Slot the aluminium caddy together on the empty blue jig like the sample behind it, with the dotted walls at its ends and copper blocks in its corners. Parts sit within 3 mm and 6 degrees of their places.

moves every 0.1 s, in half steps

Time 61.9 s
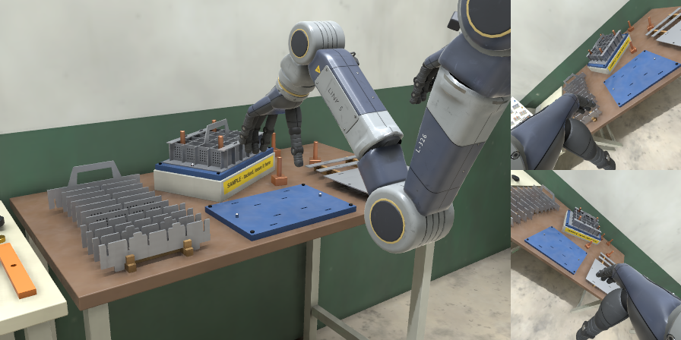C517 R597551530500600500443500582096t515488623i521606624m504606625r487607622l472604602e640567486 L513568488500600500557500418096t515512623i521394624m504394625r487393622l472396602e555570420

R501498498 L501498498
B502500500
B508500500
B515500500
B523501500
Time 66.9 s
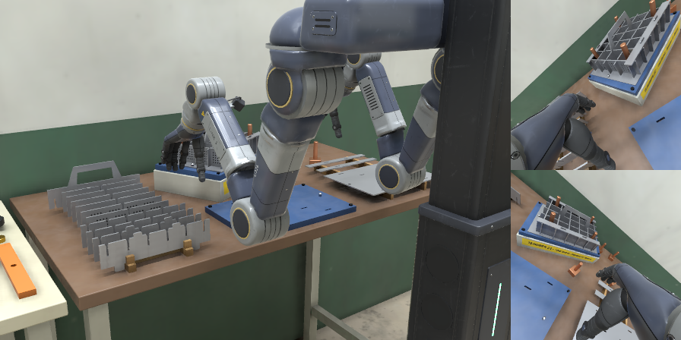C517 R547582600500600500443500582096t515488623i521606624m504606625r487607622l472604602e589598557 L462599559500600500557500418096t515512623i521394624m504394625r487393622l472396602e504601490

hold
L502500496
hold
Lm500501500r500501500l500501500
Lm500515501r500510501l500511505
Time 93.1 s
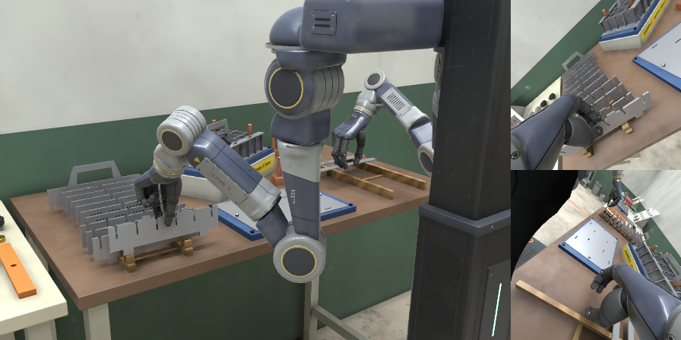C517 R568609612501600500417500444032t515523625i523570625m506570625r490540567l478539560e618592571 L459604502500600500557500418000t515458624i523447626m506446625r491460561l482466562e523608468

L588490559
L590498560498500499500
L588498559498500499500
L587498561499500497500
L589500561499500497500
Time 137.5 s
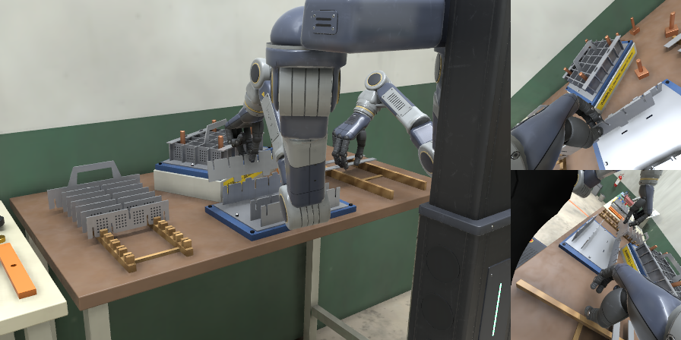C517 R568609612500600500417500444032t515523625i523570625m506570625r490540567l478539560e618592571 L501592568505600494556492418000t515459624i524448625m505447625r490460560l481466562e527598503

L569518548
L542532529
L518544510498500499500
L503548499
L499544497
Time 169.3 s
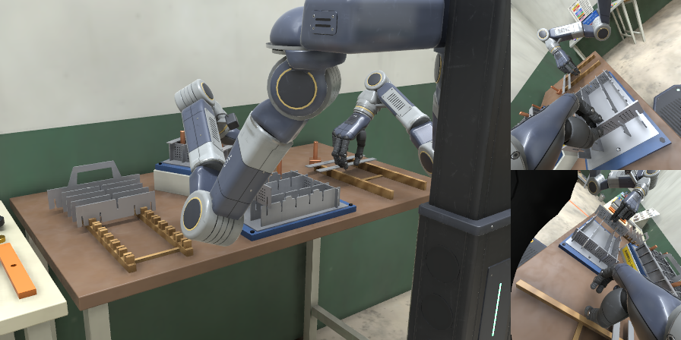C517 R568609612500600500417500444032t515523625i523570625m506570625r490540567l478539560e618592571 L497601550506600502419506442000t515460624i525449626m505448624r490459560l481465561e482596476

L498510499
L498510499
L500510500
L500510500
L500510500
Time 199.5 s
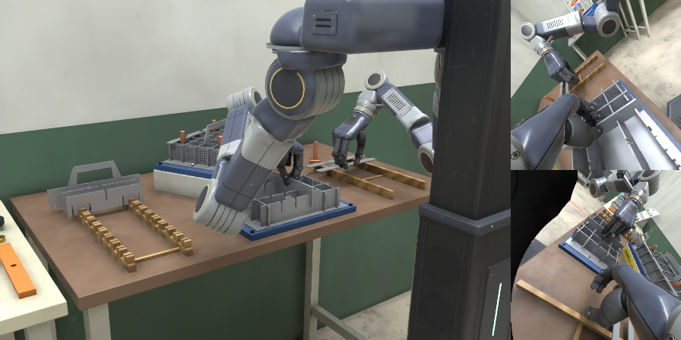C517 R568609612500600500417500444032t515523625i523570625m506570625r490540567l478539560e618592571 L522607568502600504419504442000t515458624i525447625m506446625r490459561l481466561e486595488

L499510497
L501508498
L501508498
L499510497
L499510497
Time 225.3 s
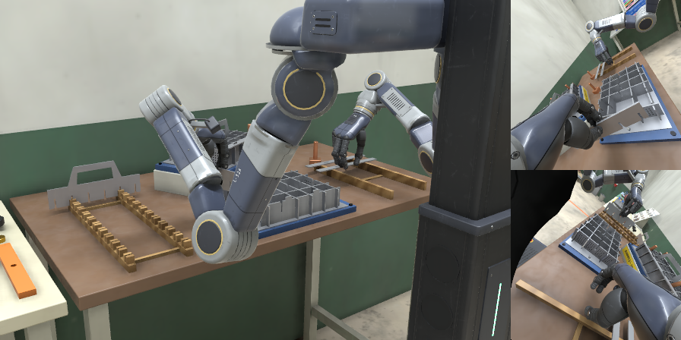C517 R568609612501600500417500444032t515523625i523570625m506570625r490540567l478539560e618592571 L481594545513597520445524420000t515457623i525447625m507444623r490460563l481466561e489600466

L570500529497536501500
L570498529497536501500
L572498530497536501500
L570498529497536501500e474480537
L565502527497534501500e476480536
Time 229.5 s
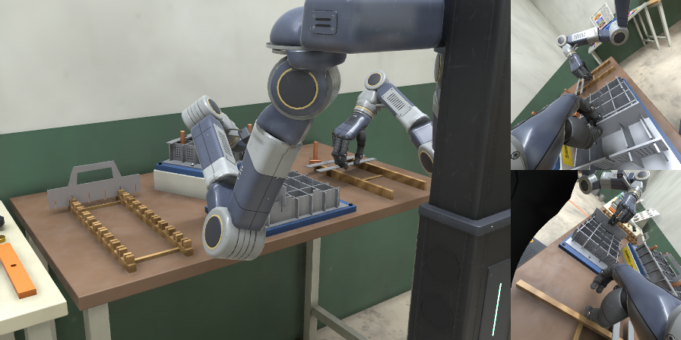C517 R568609612500600500417500444032t515523625i523570625m506570625r490540567l478539560e618592571 L505603555517597516428523435000t515457623i525447625m507444623r490460563l481466561e492601472

L500508500
L500508500
L500510500
L498510499
L501510498
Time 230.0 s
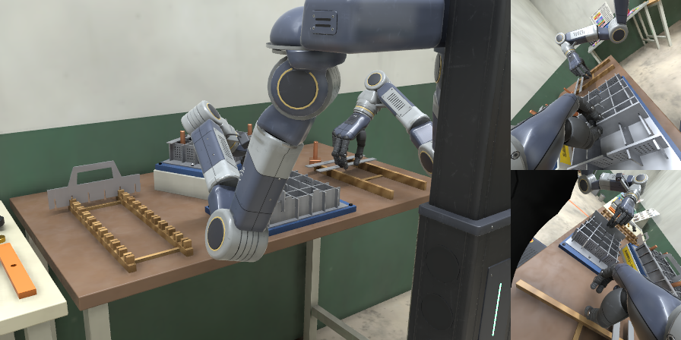C517 R568609612500600500417500444032t515523625i523570625m506570625r490540567l478539560e618592571 L505605556517597516428523435000t515457623i525447625m507444623r490460563l481466561e494602471

L501510498
L501510498
L501510498
L501510498
L500510500
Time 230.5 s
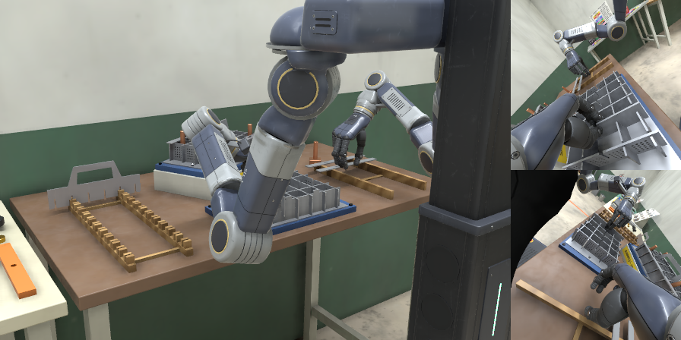C517 R568609612500600500417500444032t515523625i523570625m506570625r490540567l478539560e618592571 L505609556517597516428523435000t515457623i525447625m507444623r490460563l481466561e495603470

L501510498
L501510498
L501510498
L501510498
L501510498
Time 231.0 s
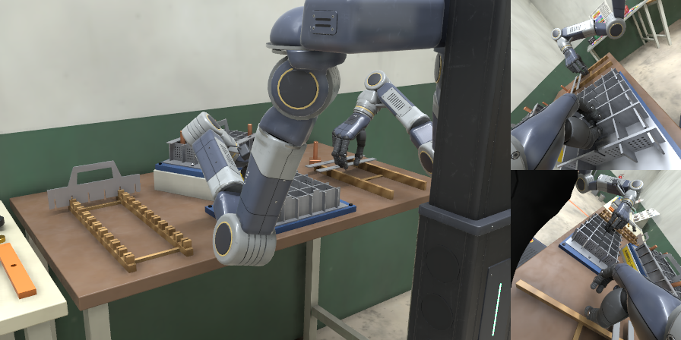C517 R568609612500600500417500444032t515523625i523570625m506570625r490540567l478539560e618592571 L505612556517597516428523435000t515457623i525447625m507444623r490460563l481466561e497603470

L501506498
hold
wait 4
R499480497e508490512 L501502498t502483492i497510496m499507497l500500501
R496460498e517480522 Lt501500500i500501500m500501500l500499500
R487442501501510503500e521472528 Lt500501500i500498500m500499500l501500500
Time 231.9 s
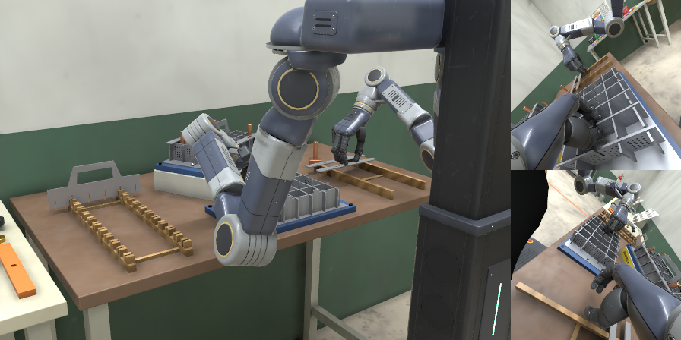C517 R568605612500600500417500444032t515523625i523570625m506570625r490540567l478539560e620590573 L505612556517597516428523435000t515459623i526447625m507444623r490460563l481466562e497603469

R475434503501522503500e521470528 L501498498t500502500i500497500m500497500l501500500
R466454503500530504500e520476519 L499486497t500503500i500496500m500496500
R459482504500534504500e519488506 L499470497t500508500i500492500m500492500r500500501l500499500
R456498506500536504500e506502496 L495446496t500509501i499492500m500494501r500500502
R456502506500538504500e493512491 L484430491499500502500m499497501l499497498
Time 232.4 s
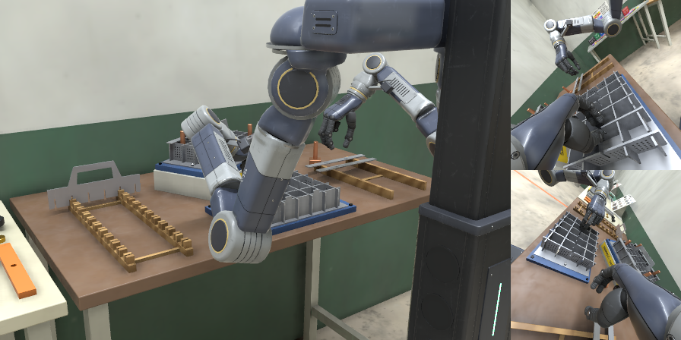C517 R558595614498600501405498468032t515523625i523570625m506570625r490540567l478539560e625585576 L504606556517597516428523435013t515466623i525439625m507436624r490459563l480465561e494602471

R455502505500536504500 L457446480496504505500i498497500m499500501r500500502l500498499
R455500505500536504500 L429476468494506508500m499501501r500500502l500498500
R455500505500536504500 L414494462492506510500l500499500e454474491
R455500505502536505500 L412500461492508510500l500499500
R456502506502536505500e474518485 L412502461492508510500l500499500e451468484
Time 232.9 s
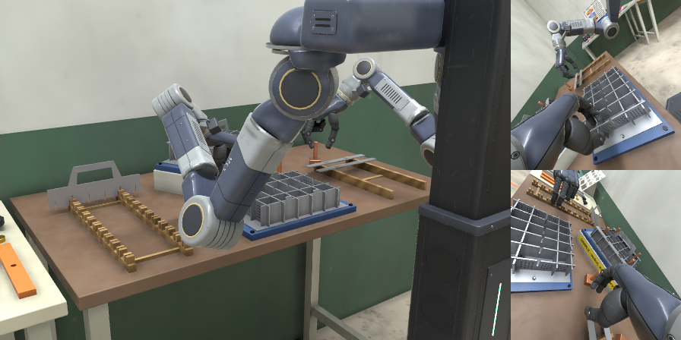C517 R545596616494600502400494503032t515523625i523570625m506570625r490540567l478539560e620589574 L485599548510599510423514437018t515470624i524436625m506436625r490459566l479463560e481595471

R457502504502538505500 L413502464492508510500l500499500e439456470
R457500504500538504500 L413504464492506510500l500499500e431444458
R456500506500536504500 L416508462492506510500e441446460
R456500506503536503500 L423520466494506510500e456454466
R456500506503536503500 L436532471494506508500l500499499e471468475
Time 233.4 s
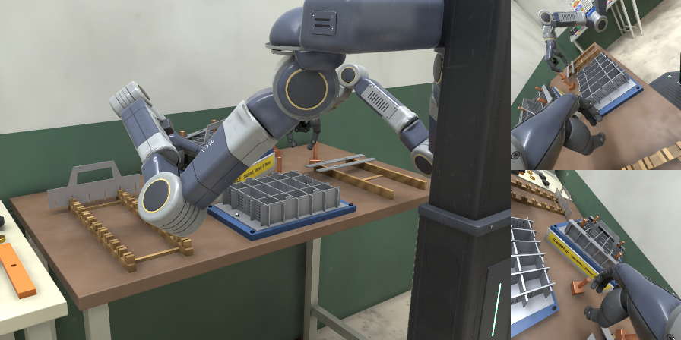C517 R533596618492599506407490537032t515523625i523570625m506570625r490540567l478539560e614592571 L462602538502600502419503442019t515470624i524436625m506436625r490459566l479462560e466583462

R456502506500536504500 L460534481e490488487
R458502506500536504500 L486530492
R460502507502536505500 L499518497499500502500
R463506506502534505500
R472516504501524503500
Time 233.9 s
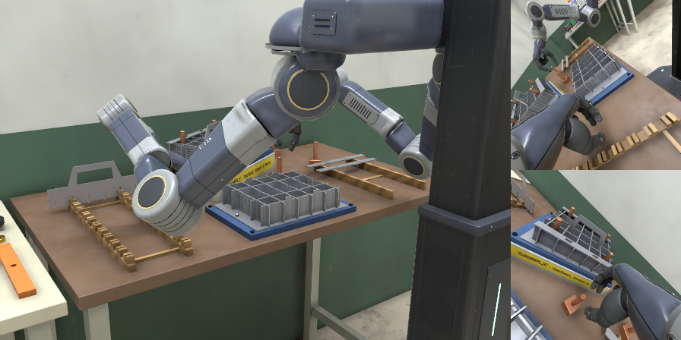C517 R521597621490599509425486565032t515523625i523570625m506570625r490540567l478539560e606592571 L456608535500600500418500443018t515470624i524436625m506436625r490459566l479461559e466582460

R485524500500514500500
R496518500
hold
hold
hold
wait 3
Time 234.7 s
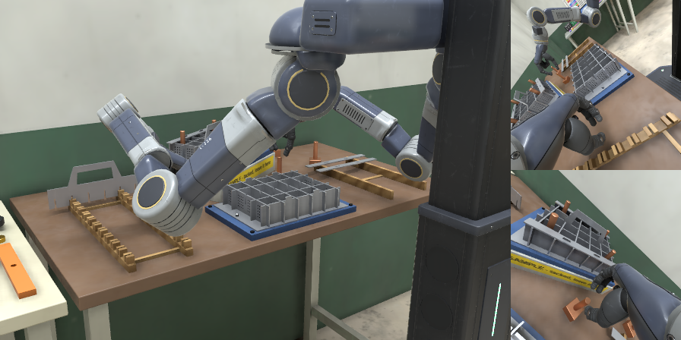C517 R519601621491599510429487569032t515523625i523570625m506570625r490540567l478539560e604593570 L456608536500600500418500443018t515470624i524436625m506436625r490459566l479461559e466582460

R503514499t500506500i500496501m500496501
R501530498501500503500
R501538498t500506500i500495500m500495500
R503534499t500505500i500493500m500494500
R503520499t500504500i500493500m500494500
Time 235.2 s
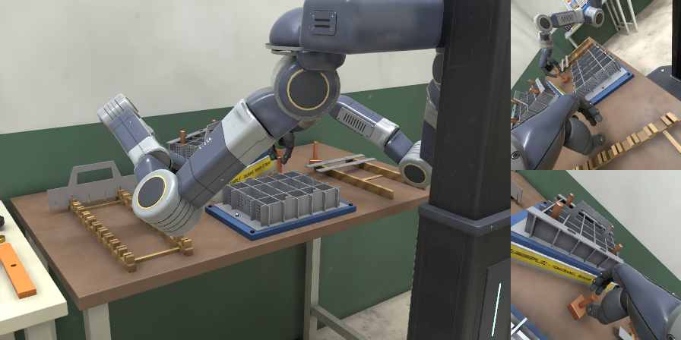C517 R519608621490599510429486569020t515530625i523565626m506565625r490540567l478539560e605596566 L456608536500600500418500443018t515470624i524436625m506436625r490459566l479461559e466582460

Rt500505500i500494500m500495500
Rt500505500i500493500m500494500
Rt500505500i500493500m500494500
Rt499500500i500493500m500494500
Rt500503499i500497499m500499499
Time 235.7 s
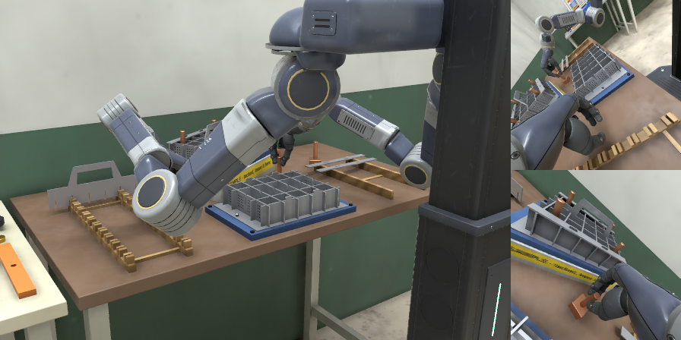C517 R519609621490599510429486569008t515534625i524557627m506557626r490540567l478539560e606596565 L456608535500600500418500443018t515470624i524436625m506436625r490459566l479461559e466582460

Rt501511496i499494497m500496497r500500498l501500499
Rt502520493i498492496m499493496r500500497l501500497
Rt502525490i497489495m499490495
R503498499t502523491r500500497l501500497
Rm499489495r500500497l501500497
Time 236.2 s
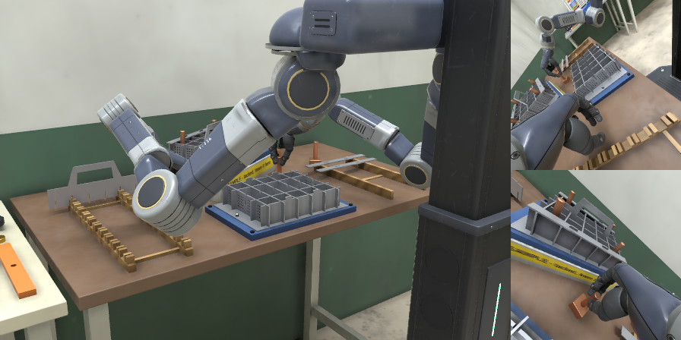C517 R519609621490599510429486569004t515536624i524555626m506557625r490540564l479539557e606596565 L456608536500600500418500443018t515470624i524436625m506436625r490459566l479461559e466582460

Rr500500497
Rt502518493i498491496m500491495r500500497l500500498
Rr500500497l500500498
Rl500500498
Rm500491496r500501498l500501498
R503496499
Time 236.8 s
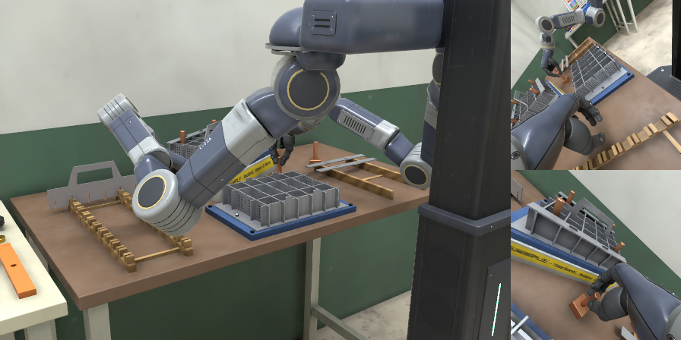C517 R519609621490599510429486569004t515536624i524555625m506557625r491540558l479540553e606596565 L456608536500600500418500443018t515470624i524436625m506436625r490459566l479461559e466582460

hold
Rt502519493i498490496m499490495r499501499l500501499
hold
Rt502520492i498489496
Rm499489495r500501499l500501499
Rl501499503
Rl501499503
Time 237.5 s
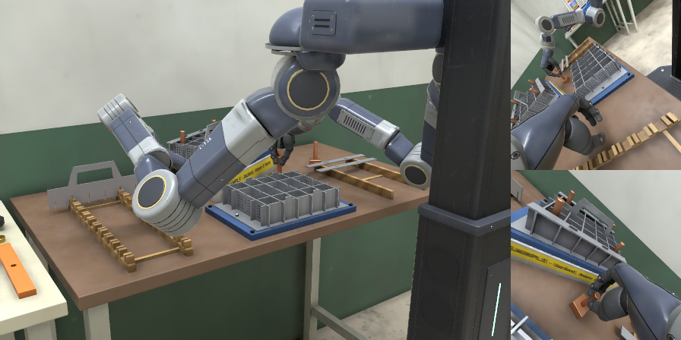C517 R519609621490599510429486569003t515537624i524553625m505557625r490542557l478541552e606596565 L456608536500600500418500443018t515470624i524436625m506436625r490459566l479461559e466582460

Ri497492497
Rm500490495l501499503
hold
Rm500491496
R503496499
hold
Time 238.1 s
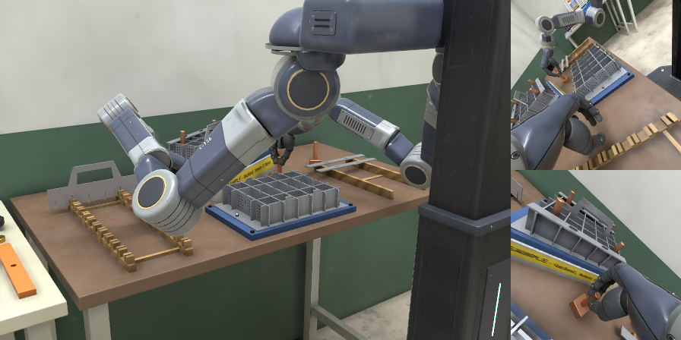C517 R519609621490599510429486569003t515537624i524554625m505557625r490542557l479539556e606596565 L456608536500600500418500443018t515470624i524436625m506436625r490459566l479461559e466582460

hold
hold
R503492499
R503486499
R501472498
R502458496
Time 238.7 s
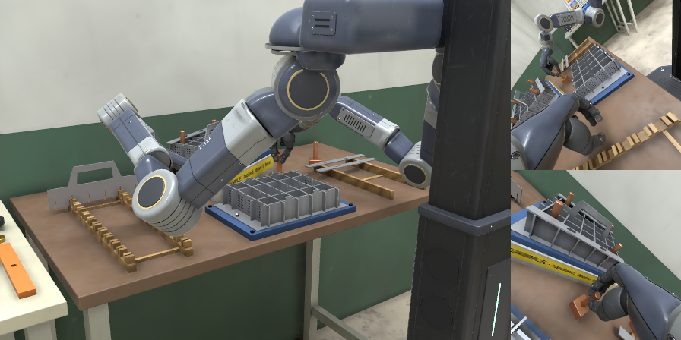C517 R519607621490599510429486569003t515537624i524554626m505557625r490542557l479539556e605596566 L456608536500600500418500443018t515470624i524436625m506436625r490459566l479461559e466582460

R504442495500498500500
R505432493500496500500
R507430488500490500500
R510436482498484499500e499472534
R512448477498478499500e505476528
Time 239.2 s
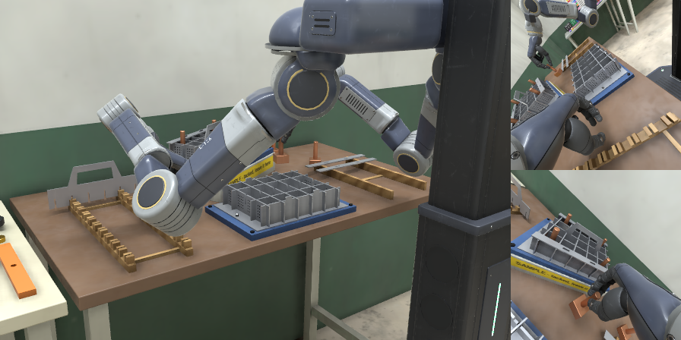C517 R520591618489599509425486564003t515537624i524554626m505557626r490542557l479539556e604590574 L456608536500600500418500443018t515470624i524436625m506436625r490459566l479461559e466582460

R516464472497472497500
R517480466497468497500
R517492464496466498500
R518496462496464498500
R519498460496464498500
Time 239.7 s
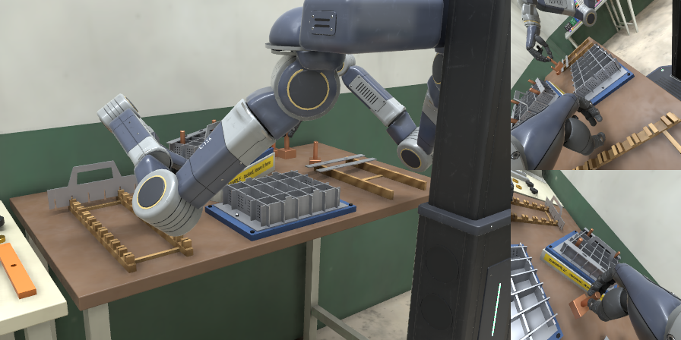C517 R524586609490599503409489539003t515537624i524554626m505557626r490542557l479539556e607589576 L456608536500600500418500443018t515470624i524436625m506436625r490459566l479461559e466582460

R519498460496464498500
R518498462496464498500
R518496462496464498500
R518496462496464498500
R518496462497464497500
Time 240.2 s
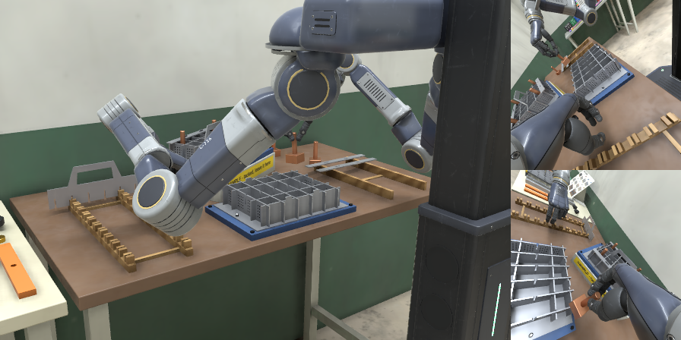C517 R528586600491600498401491510003t515537624i524554626m505557626r490542557l479539556e609589575 L456608536500600500418500443018t515470624i524436625m506436625r490459566l479461559e466582460

R518496462497464497500
R516498461496464498500
R518498462496464498500
R518498462496464498500e502492510
R516498461497464497500e502490510
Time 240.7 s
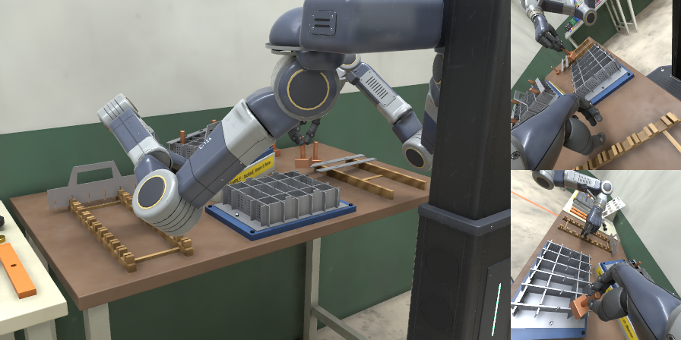C517 R533586589495600493404493472003t515537624i524554626m505557626r490542557l479539556e610588576 L456608536500600500418500443018t515470624i524436625m506436625r490459566l479461559e466582460

R516498461497464497500e498490510
R516496461496464498500e503488514
R516496461496464498500e509482519
R518498462497464497500e513478521
R518498462497464497500e510476522
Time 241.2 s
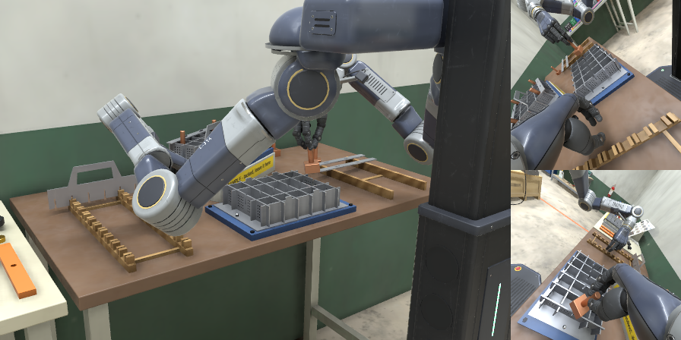C517 R537587578501599490419495442003t515537624i524554626m505557626r490542557l479539556e612584580 L456608536500600500418500443018t515470624i524436625m506436625r490459566l479461559e466582460

R518498462494464498500e509476521
R516496461496466498500e509474521
R516498463497468497500e506474522
R514502467497470497500e505476519
R513506473496474498500e506478516
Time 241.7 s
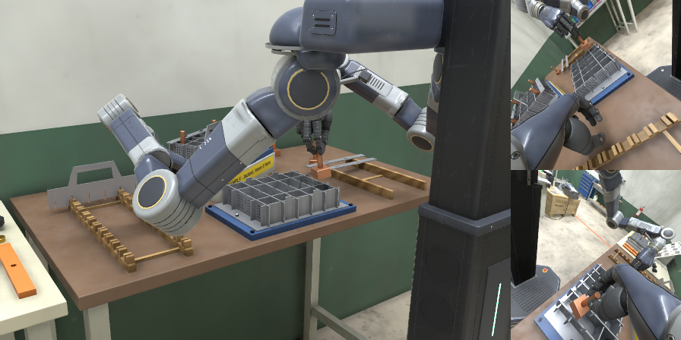C517 R541587568507599488441494419003t515537624i524554626m505557626r490542557l479539556e614578585 L456608536500600500418500443018t515470624i524436625m506436625r490459566l479461559e466582460

R510506480498482499500e508482512
R508506486498488499500e504486510
R505506489498492499500e505490509
R502504494e506490507
Re505494504
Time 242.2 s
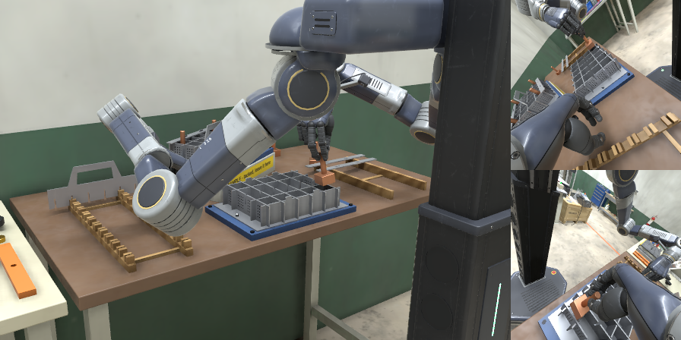C517 R542590565509599487450494413003t515537624i524554626m505557625r490542557l479539556e616574587 L456608536500600500418500443018t515470624i524436625m506436625r490459566l479461559e466582460

R503498499
hold
hold
hold
hold
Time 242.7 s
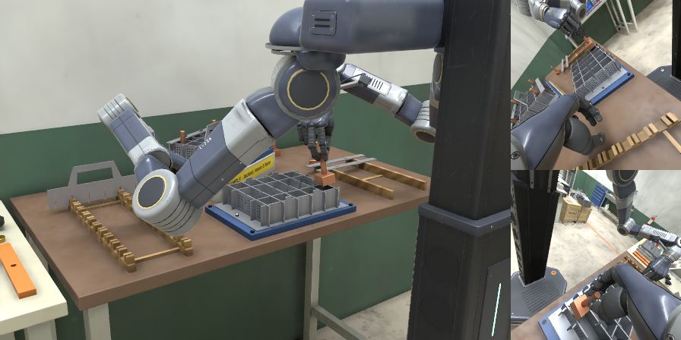C517 R543590565509599487450494414003t515537624i524554626m505557625r490542557l479539556e616574588 L456608536500600500418500443018t515470624i524436625m506436625r490459566l479461559e466582460

hold
hold
hold
R501498498
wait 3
R503498499e503494503
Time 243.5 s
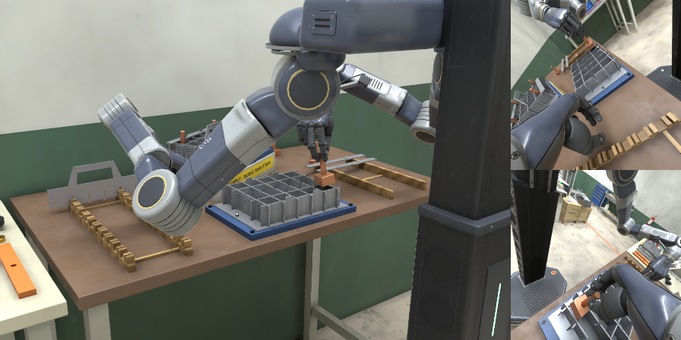C517 R542590565509599487450494414003t515537624i524554626m505557625r490542557l479539556e616574587 L456608536500600500418500443018t515470624i524436625m506436625r490459566l479461559e466582460

R503498499499498502500e506488507
R503500499497494501500e504484510
R502500501496492500500e500484511
R502500501494490500500
R502500501493488501500
